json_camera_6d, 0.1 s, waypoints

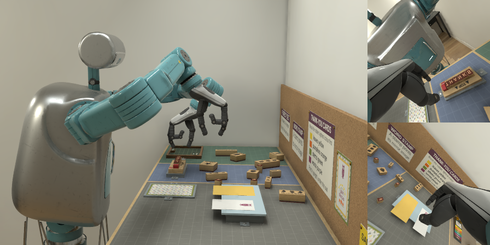R 84 25 1183, 0 99 15, 99 2 -11, 17, tips 15 24 124, 16 69 126, 6 44 74. L -10 77 1461, 0 99 16, 100 -2 9, 26, tips 15 -18 124, 15 -75 125, 6 -43 74. Base. Camera 1276, 0 -99 -16
{"right": {"position": [0.084, 0.025, 1.183], "rotation": [0.107, -0.153, 0.982, 0.994, 0.018, -0.105], "gripper": 0.017, "thumb": [0.015, 0.024, 0.124], "index": [0.016, 0.069, 0.126], "middle": [0.006, 0.044, 0.074]}, "left": {"position": [-0.010, 0.077, 1.461], "rotation": [-0.087, -0.158, 0.984, 0.996, -0.015, 0.085], "gripper": 0.026, "thumb": [0.015, -0.018, 0.124], "index": [0.015, -0.075, 0.125], "middle": [0.006, -0.043, 0.074]}, "base": [0.000, 0.000, 0.000]}

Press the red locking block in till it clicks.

{"right": {"position": [0.084, 0.024, 1.184], "rotation": [0.107, -0.154, 0.982, 0.994, 0.009, -0.107], "gripper": 0.018, "thumb": [0.015, 0.024, 0.124], "index": [0.015, 0.070, 0.126], "middle": [0.007, 0.044, 0.073]}, "left": {"position": [0.000, 0.053, 1.458], "rotation": [-0.087, -0.159, 0.984, 0.996, -0.016, 0.085], "gripper": 0.025, "thumb": [0.015, -0.019, 0.124], "index": [0.015, -0.075, 0.125], "middle": [0.006, -0.043, 0.074]}, "base": [0.000, 0.000, 0.000]}
